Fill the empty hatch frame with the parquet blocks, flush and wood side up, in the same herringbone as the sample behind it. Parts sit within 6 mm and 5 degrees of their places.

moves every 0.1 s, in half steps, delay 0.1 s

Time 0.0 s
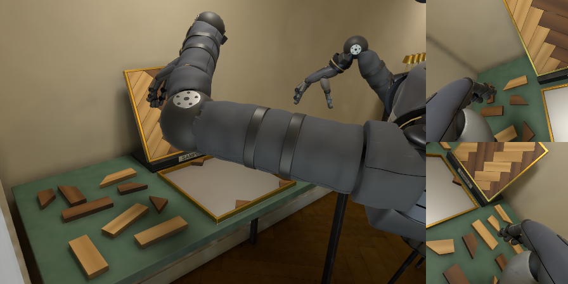C523 R589577516500600500412500547096t515488623i521606624m504606625r487607622l472604602e664585488 L476560450500600500588500453096t515512623i521394624m504394625r487393622l472396602e491541363

hold
R500496500 L500496500
R500484500e500484500 L500484500e500486500
R500470500e501470498 L500470500e500470500
R501456498e500458500 L501456498e500458500
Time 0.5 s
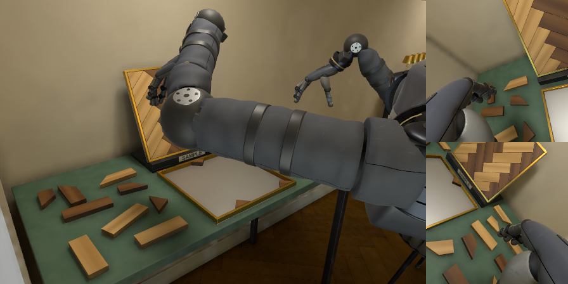C523 R589575516500600500412500547096t515488623i521606624m504606625r487607622l472604602e664583488 L476558450500600500588500453096t515512623i521394624m504394625r487393622l472396602e491540363

R501448498e499452504 L501448498e500452500
R500448500e499452504 L500448500e502452501
R500452500e499454502 L498454499e500454500
R500458500e500458500 L498458499e500456500
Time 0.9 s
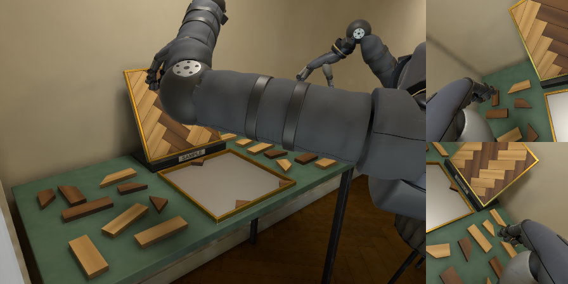C523 R589564516500600500412500548096t515488623i521606624m504606625r487607622l472604602e664573489 L476547450500600500588500452096t515512623i521394624m504394625r487393622l472396602e491530363

R498460499e500460500 L500458500e500458500
R498462499e501462498 L500460500e500462500
R500458500e500458500 L500458500e500460500
R501458498e500458500 L500458500e500458500
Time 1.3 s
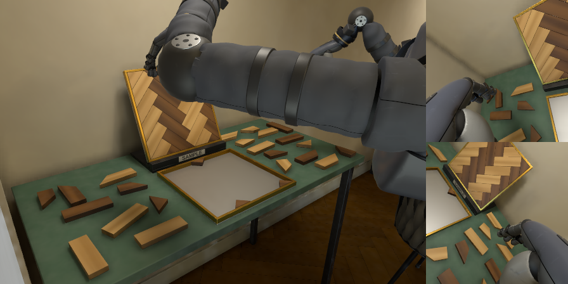C523 R589556516500600500412500547096t515488623i521606624m504606625r487607622l472604602e664564489 L476538450500600500588500453096t515512623i521394624m504394625r487393622l472396602e491521363

R501460498e500460500 L501460498e498460499
R500466500e501464496 L501466498e498464499
R500478500e502474491 L498478499e498472496
hold
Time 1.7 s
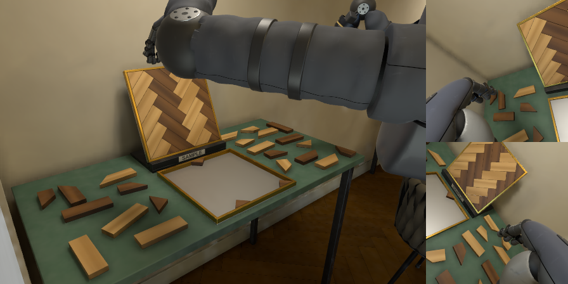C523 R589548516500600500412500547096t515488623i521606624m504606625r487607622l472604602e664556488 L476530450500600500588500453096t515512623i521394624m504394625r487393622l472396602e491513363

hold
hold
hold
hold
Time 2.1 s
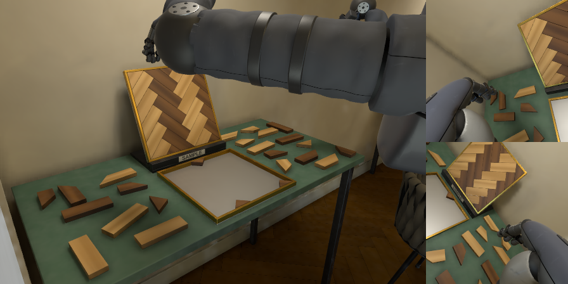C523 R589548516500600500412500547096t515488623i521606624m504606625r487607622l472604602e664555488 L476530450500600500588500453096t515512623i521394624m504394625r487393622l472396602e491511363

B500500498
B500500488
R500498500 B500500471
L503498502 B500500454
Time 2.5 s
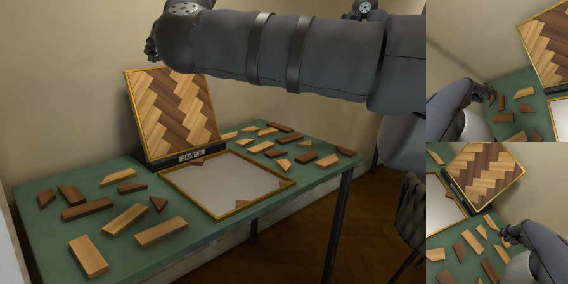C523 R592547516500600500413500549096t515488623i521606624m504606625r487607622l472604602e666555487 L477530452500600500587500451096t515512623i521394624m504394625r487393622l472396602e491511364

R506500502 L506498505 B500500441
R508500503 L507498504 B500500435
R504500500 B500500434
B500500439
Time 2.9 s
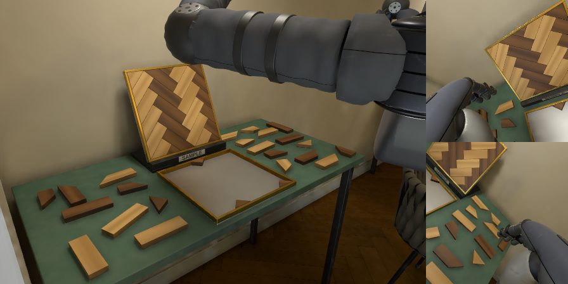C523 R619547518500600500423500564096t515488623i521606624m504606625r487607622l472604602e683555476 L494530475500600500577500436096t515512623i521394624m504394625r487393622l472396602e491511383

B500500448
B500500463
B500500481
R496498499 L497500497 B504500495
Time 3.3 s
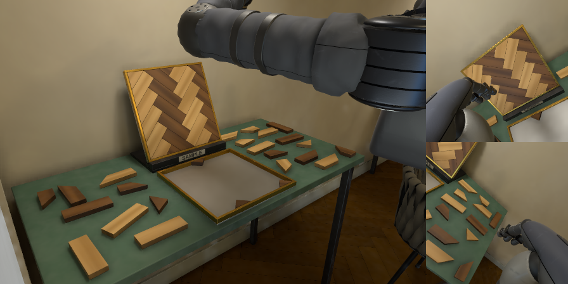C523 R639547515500600500433500574096t515488623i521606624m504606625r487607622l472604602e699555463 L510530490500600500568500426096t515512623i521394624m504394625r487393622l472396602e494511402

R492498499 L493500496 B515500501
L492502499 B530500501
B544500501
B554500501
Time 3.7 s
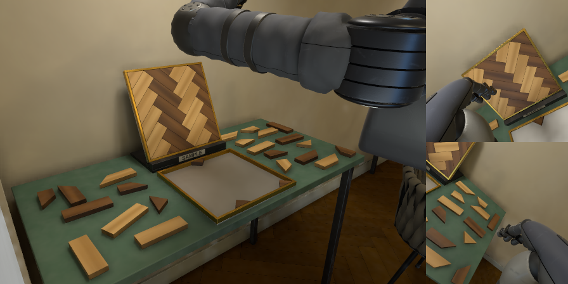C523 R633547519500600501433499574096t515488623i521606624m504606625r487607622l472604602e695555467 L504529494500600500567501426096t515512623i521394624m504394625r487393622l472396602e490511407

B559500501
B560500500
B556500500
R504498495 B549500500
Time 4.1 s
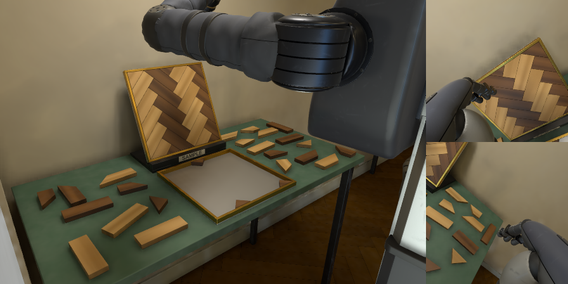C523 R617547538500600500433500574096t515488623i521606624m504606625r487607622l472604602e679554485 L488530512500600499568500426096t515512623i521394624m504394625r487393622l472396602e474511425

B538500500
B525500500
hold
hold
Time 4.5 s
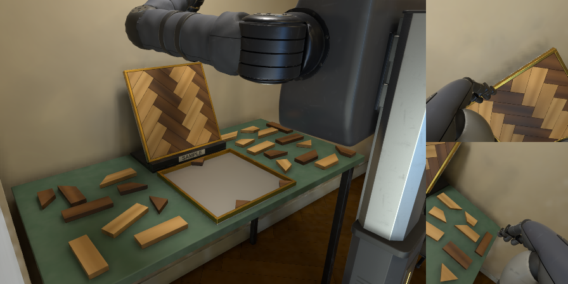C523 R605548551500600499432501574096t515488623i521606624m504606625r487607622l472604602e667555498 L476531526500600499567499426096t515512623i521394624m504394625r487393622l472396602e463511437

hold
hold
hold
hold
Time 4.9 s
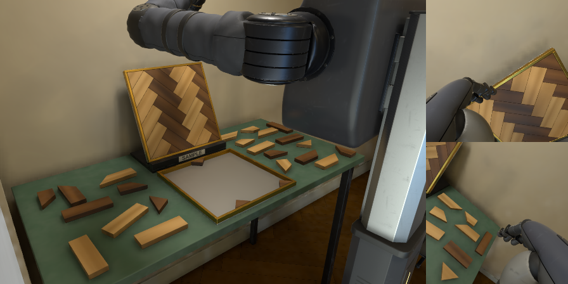C523 R607547549500600500433500574096t515488623i521606624m504606625r487607622l472604602e667555498 L478529524500600500567500426096t515512623i521394624m504394625r487393622l472396602e462511437

hold
hold
hold
E510502
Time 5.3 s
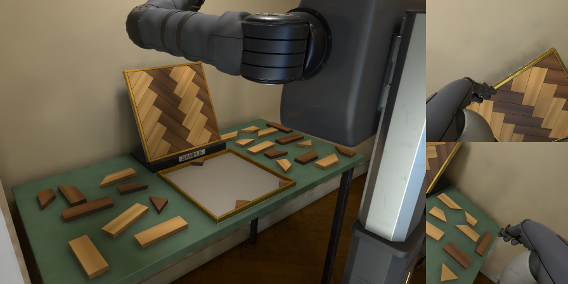C523 R606547550500600500433500574096t515488623i521606624m504606625r487607622l472604602e667555498 L477530524500600500568500426096t515512623i521394624m504394625r487393622l472396602e462511437

E535507
E565513
E584517
E582517
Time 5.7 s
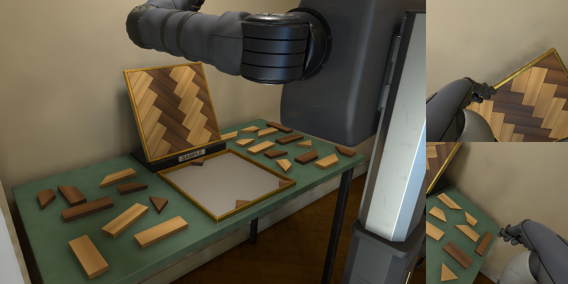C523 R606547550500600500433500574096t515488623i521606624m504606625r487607622l472604602e667555498 L477530525500600500568500426096t515512623i521394624m504394625r487393622l472396602e462511437

E557512
hold
hold
hold
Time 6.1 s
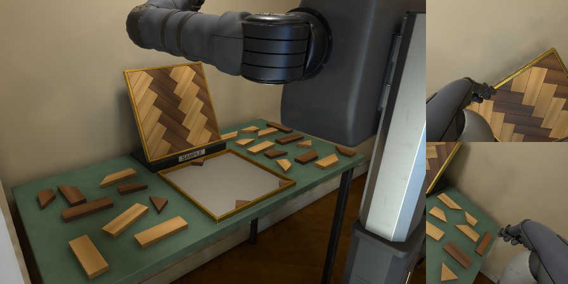C523 R606547550500600500433500574096t515488623i521606624m504606625r487607622l472604602e667555498 L477530524500600500568500426096t515512623i521394624m504394625r487393622l472396602e462511437

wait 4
Lr500501500
Li501500500m501500500r500518501l500505503
Li502500500r501548490l503533506
Li502500500m502500500r502562461l507560489
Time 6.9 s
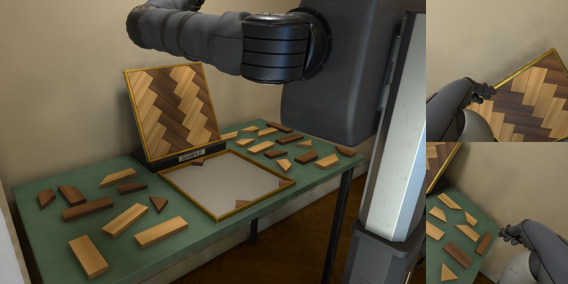C523 R606547550500600500433500574096t515488623i521606624m504606625r487607622l472604602e667555498 L477530524500600500567500426096t515512623i521394624m504394625r488399622l472397603e462511437

Lr502542450l507556459
Lr501515460l502527455
Ll501504474
hold
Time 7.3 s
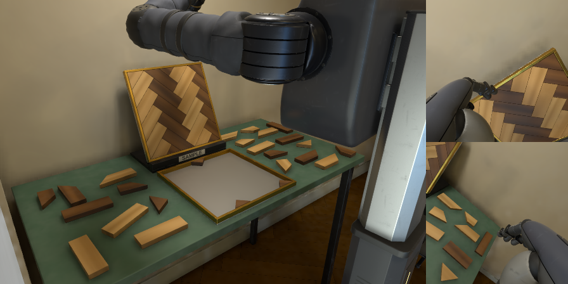C523 R606547550500600500433500574096t515488623i521606624m504606625r487607622l472604602e667555498 L477530524500600500568500426096t515512623i523394624m506394625r489460578l479462578e462511437

Lr501500498l501500498
Rr500499500 Lr501500498
Ri501500500m501500500r500482501l500495503 Ll500500498
Ri502500500r501452490l503467506 Lr500500499l500500498
Ri502500500m502500500r502439461l507440489
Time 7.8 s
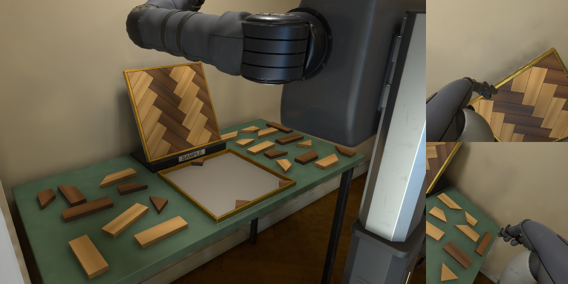C523 R606547550500600500433500574096t515488623i521606624m504606625r487601622l472603603e667555498 L477530524500600500567500426096t515512623i523394624m506394625r490460566l479462562e462511437

Rr502459450l507444459
Rr501485463l502473455 Ll500499499
Rr501498482l501496474
hold
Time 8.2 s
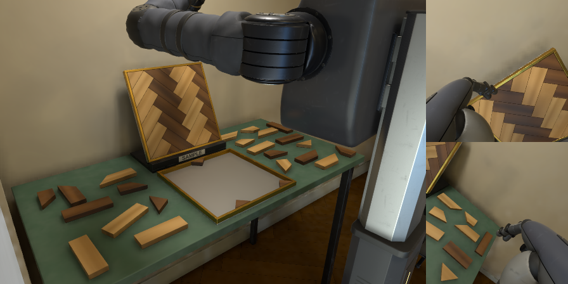C523 R606547550500600500433500574096t515488623i523606624m506606625r490541574l479537570e667555498 L477530524500600500567500426096t515512623i523394624m506394625r490460566l479461560e462511437

Rt500503501i500494501m500497500r500500496l501501496 L499500499t500497501i500506501m500503500
R500506500t500511501i500485501m500488500r500500498 L497506489t500489501i500515501m500512500
R500512500500498500500t500511501i500486501m500488500 L492514476500498500500t500488501i501514501m500512500
R499522499t500512500i501489500m500488500 L483528454500496500500t500488500i501511500m500512500
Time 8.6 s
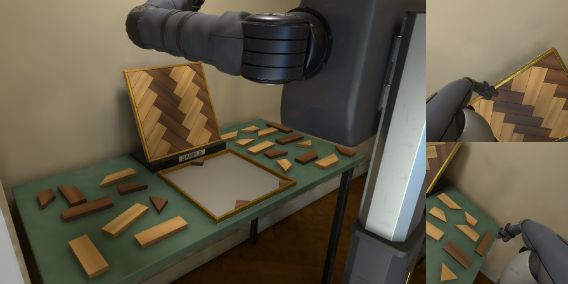C523 R606548550500600500433500574092t515492624i523597626m506601625r490540567l479539561e667555498 L477530524500600500568500426092t515508624i523403626m506399625r490460566l478461560e462511437

R499530499500496500500t500511500i501489500m500488500 L475542433500494500500t500489500i500511500m500512500
R500540497500494500500t500512500i500496500m500488500 L471562419500494500500t500488500i500504500m500512500
R500550497t500506500i500496500m500495500 L470576418500494500500t500494500i500504500m500505500
R499560499500496500500t500504500m500497500 L471582419499492499500t500496500i500502500m500503500
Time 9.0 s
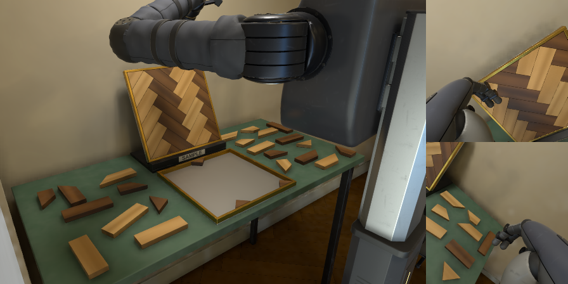C523 R606553550500600500431500572065t515506624i524584626m506587625r490540566l479539560e667559494 L473537513500600500570500428064t515494624i524416626m506413625r490460566l478461560e454519426

R497568500500494500500t500502500l500500499 L473582420499492499500t500498500i500503500e467544418
R487572502500494500500m500498500 L473582420500494500500t500499500i500501500
R473572503503494500500t500504500i500498500m500498500 L473584420500494500500t500496500i500502500m500502500
R451570503503496500500t500501500i500499500m500499500 L470584421499494499500t500499500i500500499m500501500
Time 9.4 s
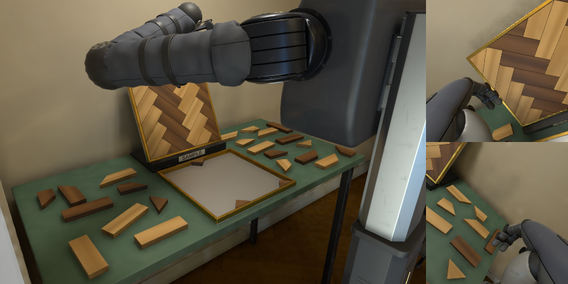C523 R605568550500600499428501569055t515512624i524582626m506582625r490540566l479539559e666566487 L466557494500600500574500433055t515488624i524419626m506418625r490460566l478461560e446530408

R431572507500498500500 L470584421499492499500
R417572510 L470582421500492500500t500501500i500499500
R411572511 L471582422500494500500e501518408
R408570508 L473582420497494500500
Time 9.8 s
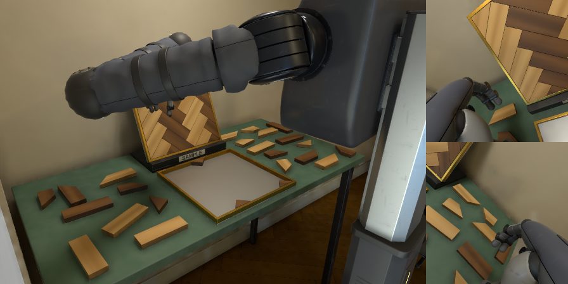C523 R591584551500600499426501567053t515513624i524581626m506581625r490540566l479539559e663569487 L460575477500600501577500437053t515487624i524419625m506419625r490460566l478461560e444538388

R408570508501500501500 L473582420500494500500
R407572509 L471584419500494500500
R407572509e429544518 L471582419500492500500
R407572509e420548510 L473582420500492500500
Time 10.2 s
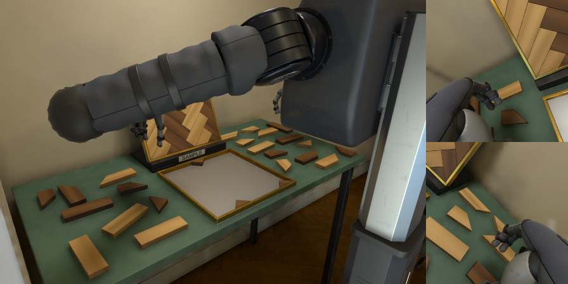C523 R572599553501600500426501567053t515513624i524581626m506581625r490540566l479539559e653574494 L453593460500600500580500440054t515487624i524419625m506419625r490460566l478461560e446541368

R407570509 L471582422500494500500
R407562509 L470582421500494500500
R407554509 L471580419500492500500
R414544508 L471566419500492500500
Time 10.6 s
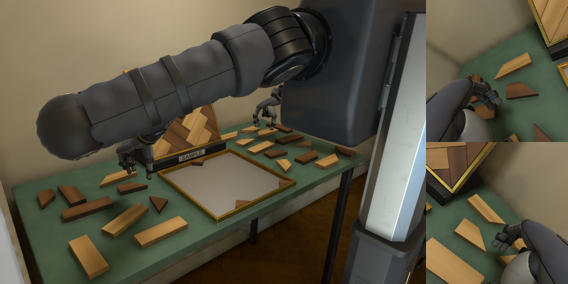C523 R552614555500600500426501567053t515513624i524581626m506581625r490540566l479539559e636583497 L447610443500600500583500444054t515487624i524419625m506419625r490460566l478461560e450540352

R424536509 L473550423500494500500
R444528508 L479536440500496500500
R462520506 L489528462500496500500
R480512501 L495516482
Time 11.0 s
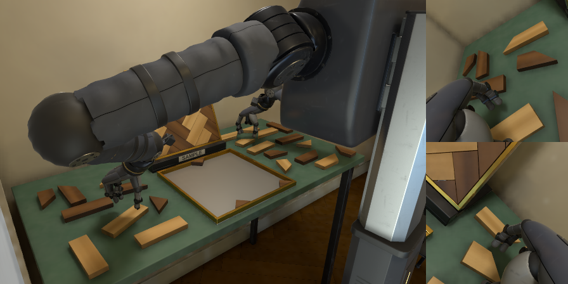C523 R536623557500600500426501567053t515513624i524581626m506581625r490540566l479539559e621587498 L442622427500600500585500448054t515487624i524419625m506419625r490460566l478461560e454537342

R494504500
R500500500
hold
hold
R500508500t500505500i500498500m500497500r500500499
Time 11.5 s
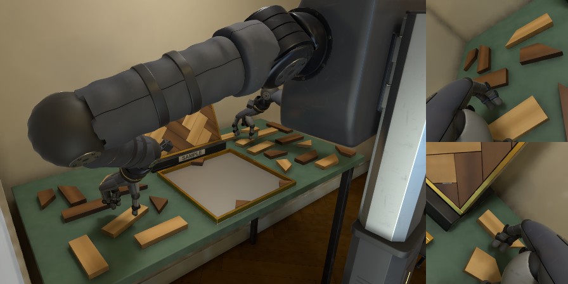C523 R534624557500600500426500567053t515513624i524581626m506581625r490540566l479539559e618587498 L441624425500600500586500449054t515487624i524419625m506419625r490460566l478461560e454537341

R500518500t500501500i500499500m500499500r500501500
R501524499
R503522500500498500500t500502500i500496500m500496500
R500522500t500511500i500488500m500488500
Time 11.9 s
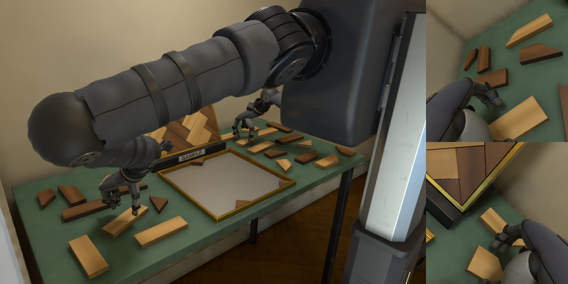C523 R534626557500600500426500567050t515515624i524580626m506579625r490540566l479539559e618588497 L441624425500600500586500449054t515487624i524419625m506419625r490460566l478461560e454537342

R500520500t500511500i500488500m500488500r500499500
R500514500t500502499i500499499m500500499
Rt501508498i499499498m500500498r500500498l500500499
Rt501510498i499499499m500499498r500500497l500500497
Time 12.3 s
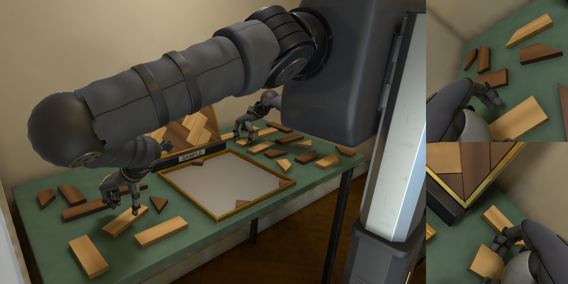C523 R534630557500600500426499567040t515518625i524573626m506573626r490540566l479539559e618588497 L441624425500600500586500449054t515487624i524419625m506419625r490460566l478461560e454537342

Rt501511498i499495499m500495499r500500497
R501496499t501511498i499494499m500494499r500500497l501501498
R501490499t501512498i500493499r500500497l501501498
R501478501t501513498m500493499r500500497l501501498
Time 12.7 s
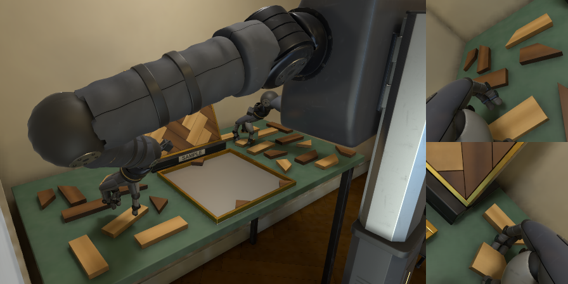C523 R534631557500600500425500567040t515519624i523574625m506574625r490540563l479540556e618588497 L441624425500600500586500449054t515487624i524419625m506419625r490460566l478461560e454537342

R500466500
R498458485500496500500t501514498i499493499r500500497l500500498
R496456463500490500500 L500500500
R489458427500480500500m500493498r500501498l500500498
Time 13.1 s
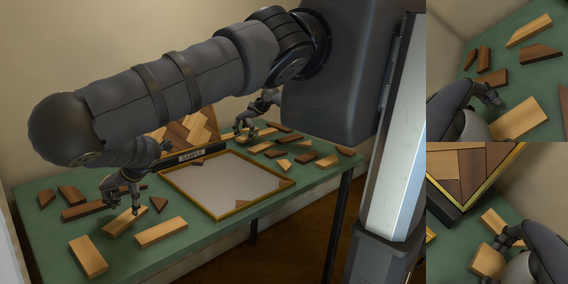C523 R534625556500600500425500566039t515519624i524574625m506574625r490540560l479541554e619587498 L441624425500600500586500449054t515487624i524419625m506419625r490460566l478461560e454537342

R480462395500470500500
R467474380500466500500
R453490380499466499500r499501499l500501499
R435498391499466499500
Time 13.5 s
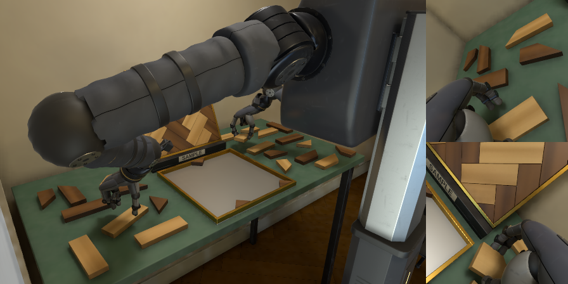C523 R529617536500600501414499551039t515519624i524574625m506574625r490541558l479541552e622588495 L441624425500600500586500449054t515487624i524419625m506419625r490460566l478461560e454537342

R417502404499464501500
R399514426499464501500r500501499
R392528446500466500500
R410530468500474500500
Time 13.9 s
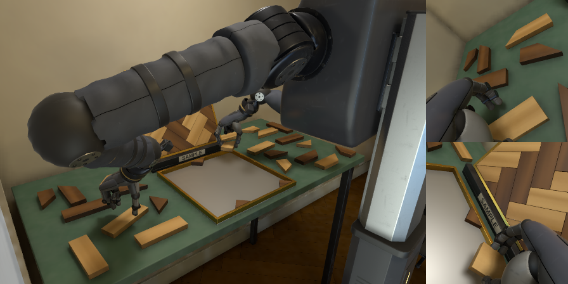C523 R512618516500600500404500527039t515519624i524574625m506574625r490542557l478542551e611590493 L441624425500600500586500449054t515487624i524419625m506419625r490460566l478461560e454537342

R440528485499484501500
R473516497499492501500
R493506499
R501500501
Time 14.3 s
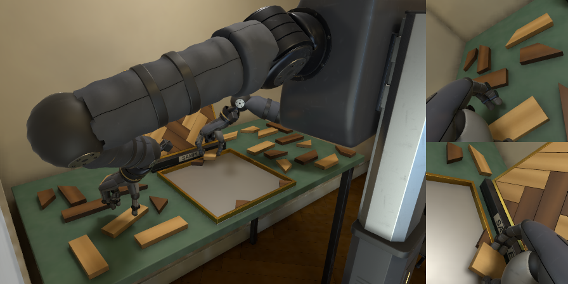C523 R498623511500600500401500513039t515519624i524574625m506574625r490542556l478542551e599590494 L441624425500600500586500449054t515487624i524419625m506419625r490460566l478461560e454537342

hold
hold
hold
R500508500 L501514496t500497500i500501500m500501500
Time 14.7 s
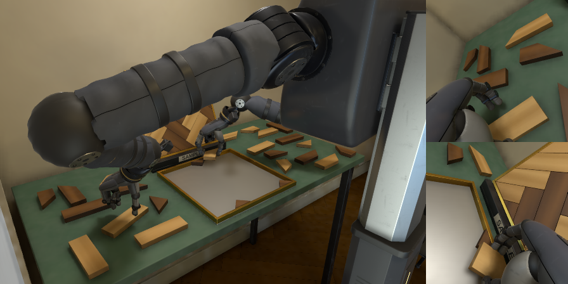C523 R498624511500600500401500513039t515519624i524574625m506574625r490542556l478542551e599590494 L441624425500600500586500449054t515487624i524419625m506419625r490460566l478461560e454537342

R500514500 L503530494500498500500t500493500i500504500m500504500r500500498l500500498
R500516500 L501536496i500507500m500508500r499500500l501500500e496512513
R500512500 L501532499t500489500i500512500m500512500r500500501e496512513
R500508500 L497518500t500499500i500501500m500501500r500500501l500500501
